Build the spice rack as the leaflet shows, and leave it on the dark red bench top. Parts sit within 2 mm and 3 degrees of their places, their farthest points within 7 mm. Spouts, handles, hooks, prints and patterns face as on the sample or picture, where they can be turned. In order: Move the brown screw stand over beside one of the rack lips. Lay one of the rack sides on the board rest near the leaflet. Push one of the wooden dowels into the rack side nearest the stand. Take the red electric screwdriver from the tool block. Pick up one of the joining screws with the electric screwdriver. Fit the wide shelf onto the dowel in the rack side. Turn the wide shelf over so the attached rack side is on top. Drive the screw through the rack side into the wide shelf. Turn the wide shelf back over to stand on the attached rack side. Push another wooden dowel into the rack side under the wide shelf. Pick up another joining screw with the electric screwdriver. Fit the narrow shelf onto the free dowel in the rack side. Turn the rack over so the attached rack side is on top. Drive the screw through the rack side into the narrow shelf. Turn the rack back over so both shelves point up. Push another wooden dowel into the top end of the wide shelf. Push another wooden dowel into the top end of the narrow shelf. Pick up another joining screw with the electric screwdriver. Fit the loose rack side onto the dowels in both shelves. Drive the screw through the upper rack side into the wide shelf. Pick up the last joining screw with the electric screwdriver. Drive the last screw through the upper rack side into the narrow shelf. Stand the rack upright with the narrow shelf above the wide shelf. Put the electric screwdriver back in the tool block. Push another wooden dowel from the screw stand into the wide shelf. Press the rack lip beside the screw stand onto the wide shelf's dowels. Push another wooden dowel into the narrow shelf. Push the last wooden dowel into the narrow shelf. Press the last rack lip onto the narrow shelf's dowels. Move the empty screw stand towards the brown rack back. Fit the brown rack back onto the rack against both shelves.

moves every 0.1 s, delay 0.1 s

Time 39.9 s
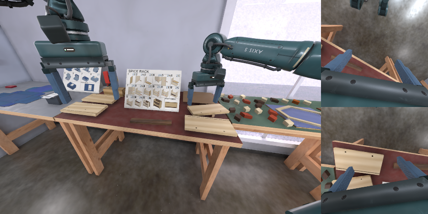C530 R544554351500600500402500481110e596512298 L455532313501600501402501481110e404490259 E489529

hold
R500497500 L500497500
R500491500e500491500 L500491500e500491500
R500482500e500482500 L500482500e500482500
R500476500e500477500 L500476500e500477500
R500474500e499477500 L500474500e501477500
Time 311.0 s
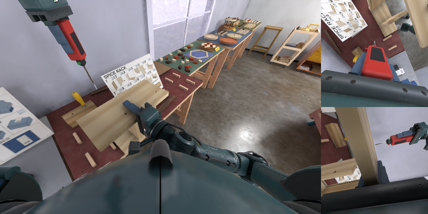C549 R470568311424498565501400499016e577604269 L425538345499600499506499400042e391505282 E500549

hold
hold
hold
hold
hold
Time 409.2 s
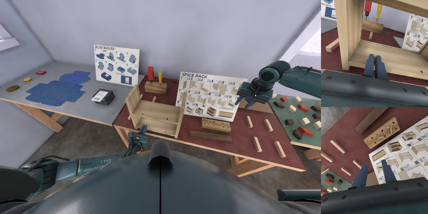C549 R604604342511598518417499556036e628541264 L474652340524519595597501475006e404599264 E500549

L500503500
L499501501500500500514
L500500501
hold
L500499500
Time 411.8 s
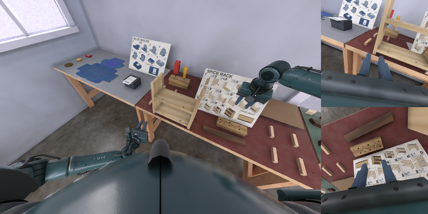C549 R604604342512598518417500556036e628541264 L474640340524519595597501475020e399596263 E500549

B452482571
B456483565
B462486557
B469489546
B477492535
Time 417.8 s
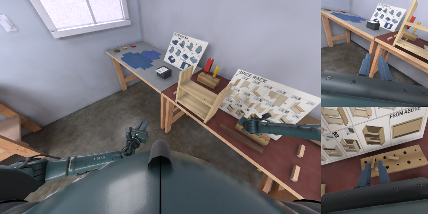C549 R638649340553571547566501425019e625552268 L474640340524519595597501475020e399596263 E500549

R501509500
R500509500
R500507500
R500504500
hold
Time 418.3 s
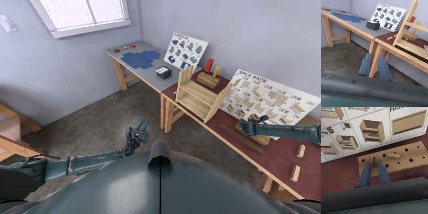C549 R638653340553571547566501425019e623555270 L474640340524519595597501475020e399596263 E500549

hold
R500500500500500500481
hold
hold
hold
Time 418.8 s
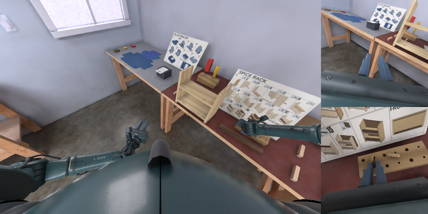C549 R638653340553571547566501425007e623555270 L474640340524519595597501475020e399596263 E500549

hold
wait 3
R500496500
R500491500
R500484500
R497480501
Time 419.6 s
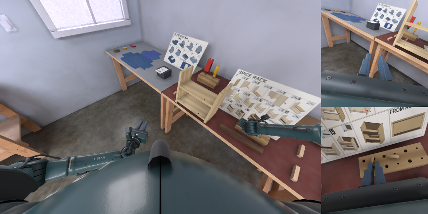C549 R638649340553571547566501425006e625553268 L474640340524519595597501475020e399596263 E500549

R487482500500499500500
R474487501500498500500
R461492501500497500500e496497509
R451496502500496500500
R447498501500495500500
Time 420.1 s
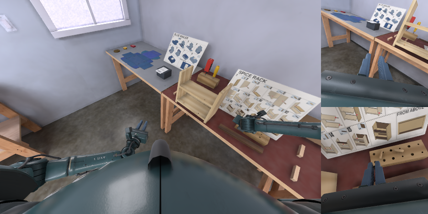C549 R625643340551571549569501427006e625551268 L474640340524519595597501475020e399596263 E500549

R446498501500495500500
R446498501500496500500
R447498501500496500500
R447498501500495500500e481506524
R448498502500495500500
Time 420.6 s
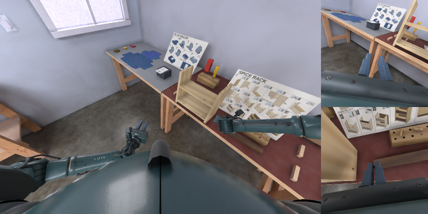C549 R593642341546571554575501434006e616555280 L474640340524519595597501475020e399596263 E500549

R450497509500496500500
R452498516499496500500
R458498527500496500500
R467498535500496500500
R477500543500496501500
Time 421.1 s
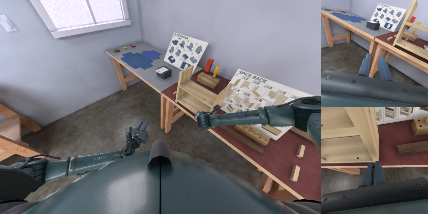C549 R571641350543571557580501439006e605558291 L474640340524519595597501475020e399596263 E500549

R485502547500496501500e475500517
R491504545500496500500
R495507537500497500500
R497510523
R499510509501499500500
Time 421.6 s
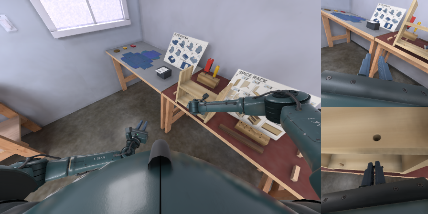C549 R565643372539571559583501444006e591560300 L474640340524519595597501475020e399596263 E500549

R500506502
R501503500
hold
hold
hold
R502500499
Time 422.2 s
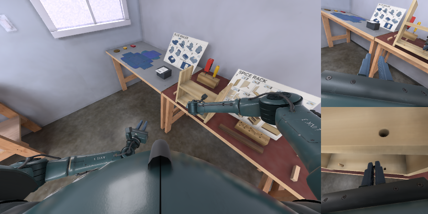C549 R564645373539571559583501445006e589562300 L474640340524519595597501475020e399596263 E500549

R504501497501500500500
R508502495502500499500
R509503493503500498500
R508503494503500498500
R507503495
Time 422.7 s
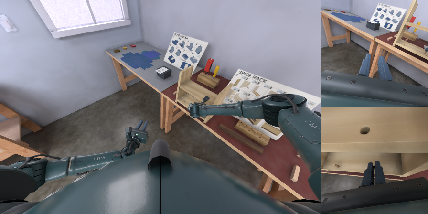C549 R568646370540567562583501445006e592563298 L474640340524519595597501475020e399596263 E500549

R505504497501500499500
R502505499
R500505500
R499505500
R500507500
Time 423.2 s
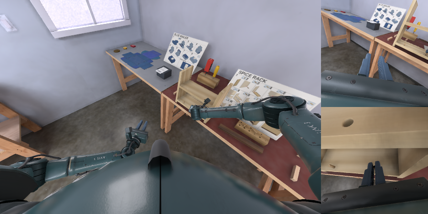C549 R570648370541566563583501445006e592564298 L474640340524519595597501475020e399596263 E500549

R500508500
R500509500
hold
hold
R500506500
R500502500499500501500
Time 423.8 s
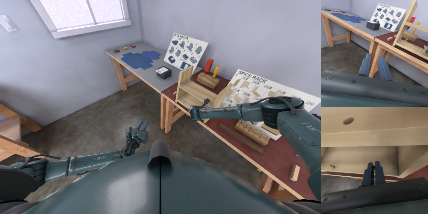C549 R570648370542565563583501444006e592565298 L474640340524519595597501475020e399596264 E500549

R498498501
R496494502
R492492505
R490495507
R491498507499500500500
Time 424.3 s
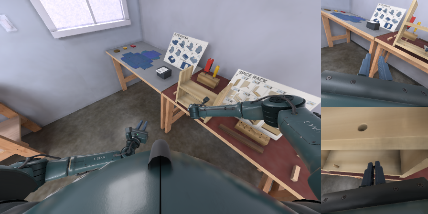C549 R567646371541566563583501445006e591563299 L474640340524519595597501475020e399596263 E500549

R493499505
R495499503
hold
hold
hold
R502501498
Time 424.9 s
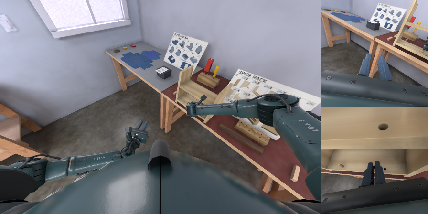C549 R564645373541567562583501445006e588564300 L474640340524519595597501475020e399596263 E500549

R505501497
R508502495500500501500
R510502494e508496497
R509503494
R507503495
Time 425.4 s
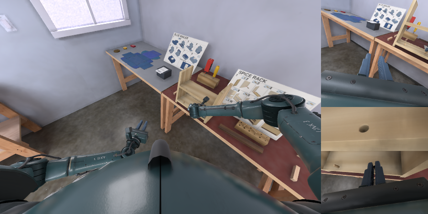C549 R568646371540567562583501445006e591563299 L474640340524519595597501475020e399596263 E500549

R505505496499500500500
R502505499
R500506500
R499506500
R500505500
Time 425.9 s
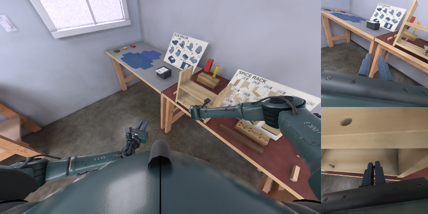C549 R569649369540568562583501445006e592564298 L474640340524519595597501475020e399596263 E500549

R500504500
R500504500
hold
hold
R500504500
R500505500
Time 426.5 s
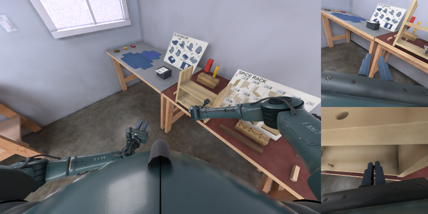C549 R569650370540568562583501444006e591565298 L474640340524519595597501475020e399596263 E500549

R500508500
R500510501
R500510501
R500510501
hold
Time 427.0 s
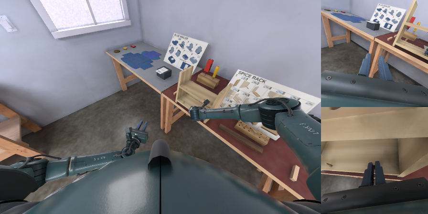C549 R570651370541567562583501444006e591566299 L474640340524519595597501475020e399596264 E500549

R500509500
hold
hold
R500507500
R500505500
R500503500500500500500
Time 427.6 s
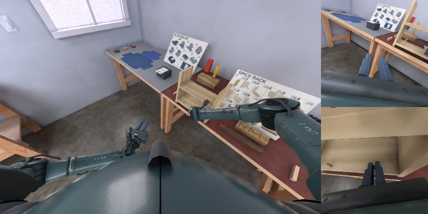C549 R569651370541567562583501444006e591566298 L474640340524519595597501475020e399596264 E500549

R500501500500500500514
R500500500
hold
hold
R500499500
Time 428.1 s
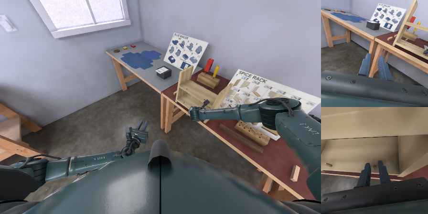C549 R569651369541567562583501444020e591566298 L474640340524519595597501475020e399596263 E500549

R500495500
R499491499500501501500
R494489493500504503500
R488489487499509505530
R481493477498515509500
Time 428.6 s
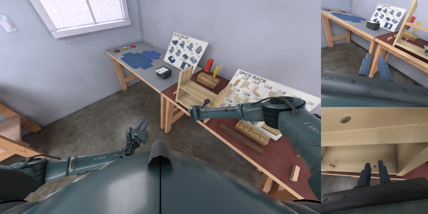C549 R568648368541567561582503442020e592564298 L474640340524519595597501475020e399596263 E500549

R481498469498520512500
R495502463497522514500e509501495
R512504462497523515500
R524505461497523515500
R530505460497524514500
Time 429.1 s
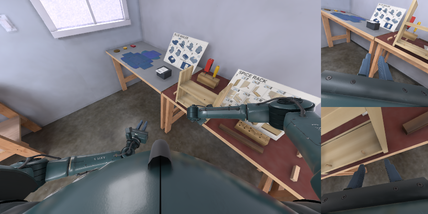C549 R564646352543579543554515417050e597564295 L474640340524519595597501475020e399596263 E500549

R532504460497524514500
R531504462497524513500
R533503464497525510500
R535503470496525507500
R539502482495526505500
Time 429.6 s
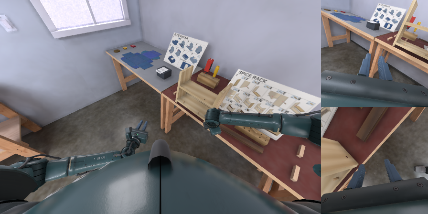C549 R581648331536591520508519402050e614562280 L474640340524519595597501475020e399596263 E500549

R543502493495527504500
R545502502495527504500
R546502505495526505500e503494499
R546501507495526505500e501496500
R543502507496525504500e497501505
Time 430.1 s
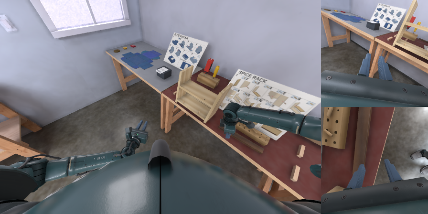C549 R604650327531595494459508409050e620560274 L474640340524519595597501475020e399596263 E500549

R533507505496519503500e494506506
R523510504498513502500
R512512502499507500500
R504511501
R501507500
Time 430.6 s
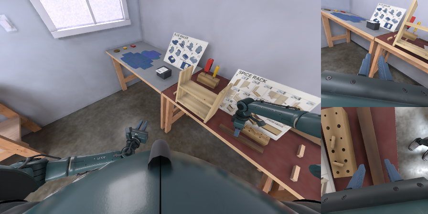C549 R620654330522596480432500427050e616563277 L474640340524519595597501475020e399596263 E500549

R500503500500500500500
hold
hold
hold
R500502500
R500504500
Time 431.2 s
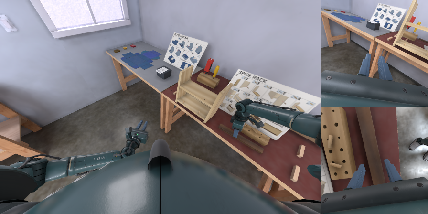C549 R620655329522596480432500427050e616563277 L474640340524519595597501475020e399596263 E500549

R500508500
R500510500500500500496
R500511499
R500510500
R500508500
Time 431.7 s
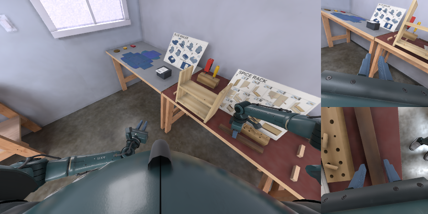C549 R620660329522596480432500427046e614566278 L474640340524519595597501475020e399596263 E500549

R500505500
R500503500
hold
hold
R500500500500500500460
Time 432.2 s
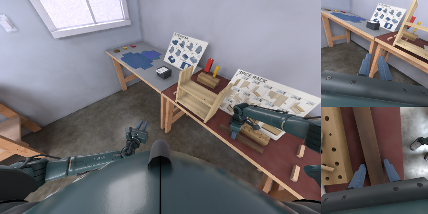C549 R620662329522596480432500427046e613567278 L474640340524519595597501475020e399596263 E500549

R500500500500500500460
R500500500500500500460
R500500500500500500465
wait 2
R500496500
R500491500
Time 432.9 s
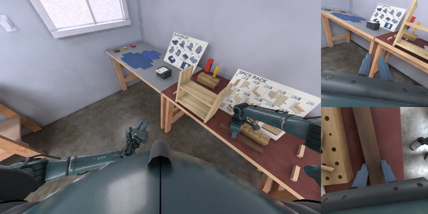C549 R620662329522596480432500427034e613567278 L474640340524519595597501475020e399596263 E500549

R499485499500498499500
R496482498499495498500
R488484494498489496500
R481488491497483493500
R477493488496478491500
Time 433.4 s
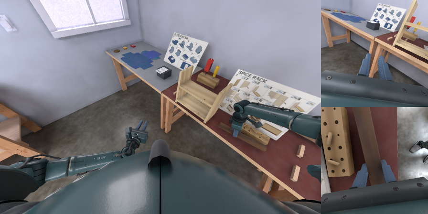C549 R617655328526595481439501421034e617563276 L474640340524519595597501475020e399596263 E500549

R474494488496476490500e498496505
R472495487496474490500e496497507
R473495488496474490500
R472496487495475490500
R472495488495475490500
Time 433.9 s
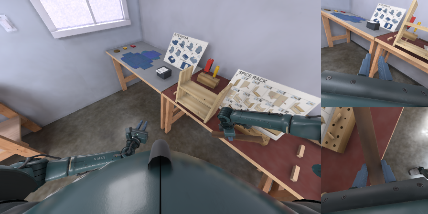C549 R602652321552585494485503401034e615562279 L474640340524519595597501475020e399596263 E500549

R471495489496474490500
R472495489496475490500
R471496491495475489500
R472497494495476488500
R472499496495476487500e475508520
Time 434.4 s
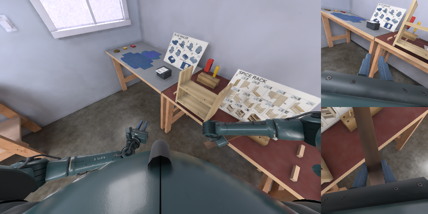C549 R588649316564575514527494404034e610565284 L474640340524519595597501475020e399596263 E500549

R473501498495476487500
R473500501494476487500
R472501501494477487500
R472501501494477486500
R472501501494476486500
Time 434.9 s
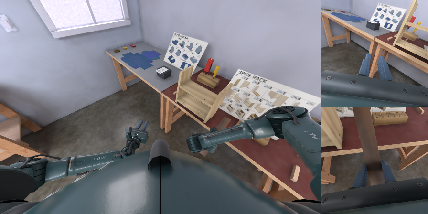C549 R573649315570561538563474427034e595570293 L474640340524519595597501475020e399596263 E500549

R475499507494478485500
R479498516494481483500
R485496527494484480500
R490495534494486478500
R493494539494487477500
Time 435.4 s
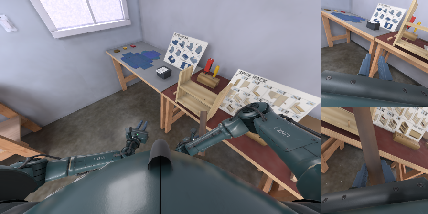C549 R561649322568545558572445458034e578573300 L474640340524519595597501475020e399596263 E500549

R493493541494487476500
R492493541494487476500e482505501
R491493540494487476500e491512495
R492494539494487476500e495514493
R492494541494487476500e494512494
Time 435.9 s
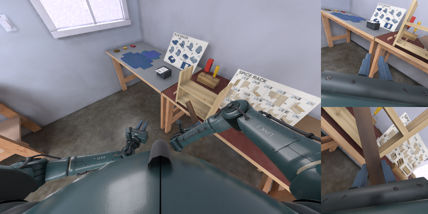C549 R557645345567519572543411483034e565575301 L474640340524519595597501475020e399596263 E500549

R491494541494487476500e495512494
R491495539494487477500e496512493
R495497534495489481500e497510494
R499499528496491485500e499508495
R504501520498495492500e503507495
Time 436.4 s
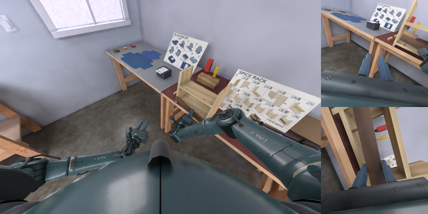C549 R553642364556503583509400498034e563580299 L474640340524519595597501475020e399596263 E500549

R508503513499498497500e506507495
R509503509e506506495
R507503506e505505496
R505501504e504503497
Re503503498
